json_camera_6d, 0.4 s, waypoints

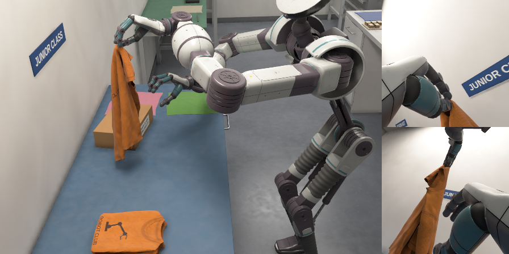R -144 -136 1860, -67 68 -28, -44 -67 -60, 63, tips 21 16 153, 30 100 154, 6 100 155. L -266 -320 1593, -70 71 -3, 54 56 63, 0, tips 23 -52 153, 31 -70 154, 6 -61 154. Base. Camera 1892, -4 -86 -51
{"right": {"position": [-0.144, -0.136, 1.860], "rotation": [0.596, 0.283, -0.751, -0.436, -0.672, -0.599], "gripper": 0.063, "thumb": [0.021, 0.016, 0.153], "index": [0.030, 0.100, 0.154], "middle": [0.006, 0.100, 0.155]}, "left": {"position": [-0.266, -0.320, 1.593], "rotation": [-0.461, -0.427, 0.778, 0.542, 0.558, 0.628], "gripper": 0.000, "thumb": [0.023, -0.052, 0.153], "index": [0.031, -0.070, 0.154], "middle": [0.006, -0.061, 0.154]}, "base": [0.000, 0.000, 0.000]}

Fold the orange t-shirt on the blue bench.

{"right": {"position": [-0.142, -0.134, 1.841], "rotation": [0.473, 0.166, -0.865, -0.443, -0.804, -0.396], "gripper": 0.064, "thumb": [0.021, 0.016, 0.153], "index": [0.030, 0.100, 0.154], "middle": [0.006, 0.100, 0.155]}, "left": {"position": [-0.266, -0.320, 1.593], "rotation": [-0.461, -0.427, 0.778, 0.542, 0.559, 0.628], "gripper": 0.000, "thumb": [0.024, -0.077, 0.142], "index": [0.029, -0.055, 0.148], "middle": [0.007, -0.053, 0.150]}, "base": [0.000, 0.000, 0.000]}
